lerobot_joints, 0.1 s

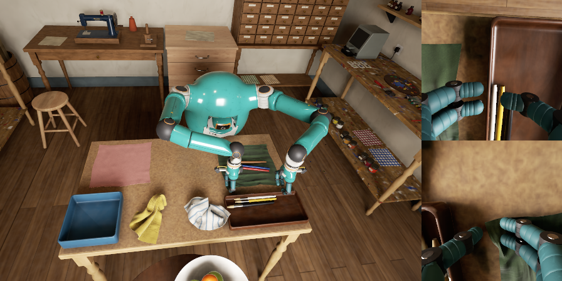R joints 123 43 -89 98 -86 77 82, 505 -11 21, 9 0 -100, -100 1 -9, 21, tips 0 -20 145, 12 18 146, -12 19 146. L joints 113 67 -75 91 -82 90 50, 565 215 70, 0 -1 -100, 100 0 0, 18, tips 0 18 129, 12 -17 131, -12 -17 131. Torso joints 372. Base. Camera 1189 -264 1000, -71 14 -69, 13 99 7
{"right_j1.pos": 123.4, "right_j2.pos": 43.0, "right_j3.pos": -88.9, "right_j4.pos": 97.7, "right_j5.pos": -85.8, "right_j6.pos": 77.5, "right_j7.pos": 81.6, "right_grip.pos": 17, "right_thumb_x.pos": 0.0, "right_thumb_y.pos": -20.0, "right_thumb_z.pos": 145.1, "right_index_x.pos": 11.5, "right_index_y.pos": 18.5, "right_index_z.pos": 146.5, "right_middle_x.pos": -11.5, "right_middle_y.pos": 18.5, "right_middle_z.pos": 146.4, "left_j1.pos": 113.0, "left_j2.pos": 67.3, "left_j3.pos": -75.3, "left_j4.pos": 91.1, "left_j5.pos": -81.7, "left_j6.pos": 89.7, "left_j7.pos": 49.7, "left_grip.pos": 14, "left_thumb_x.pos": 0.0, "left_thumb_y.pos": 18.3, "left_thumb_z.pos": 129.4, "left_index_x.pos": 11.5, "left_index_y.pos": -17.1, "left_index_z.pos": 130.8, "left_middle_x.pos": -11.5, "left_middle_y.pos": -16.5, "left_middle_z.pos": 130.6, "t1.pos": 371.8, "forward.pos": 0.0, "left.pos": 0.0, "turn_left.pos": 0.0}

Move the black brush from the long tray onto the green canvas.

{"right_j1.pos": 123.8, "right_j2.pos": 43.3, "right_j3.pos": -88.9, "right_j4.pos": 98.3, "right_j5.pos": -86.6, "right_j6.pos": 77.4, "right_j7.pos": 82.1, "right_grip.pos": 20, "right_thumb_x.pos": 0.0, "right_thumb_y.pos": -22.1, "right_thumb_z.pos": 145.2, "right_index_x.pos": 11.5, "right_index_y.pos": 21.1, "right_index_z.pos": 146.5, "right_middle_x.pos": -11.5, "right_middle_y.pos": 21.1, "right_middle_z.pos": 146.4, "left_j1.pos": 113.0, "left_j2.pos": 67.3, "left_j3.pos": -75.3, "left_j4.pos": 91.1, "left_j5.pos": -81.7, "left_j6.pos": 89.7, "left_j7.pos": 49.7, "left_grip.pos": 14, "left_thumb_x.pos": 0.0, "left_thumb_y.pos": 18.4, "left_thumb_z.pos": 129.3, "left_index_x.pos": 11.5, "left_index_y.pos": -17.2, "left_index_z.pos": 130.8, "left_middle_x.pos": -11.5, "left_middle_y.pos": -16.1, "left_middle_z.pos": 130.5, "t1.pos": 371.8, "forward.pos": 0.0, "left.pos": 0.0, "turn_left.pos": 0.0}
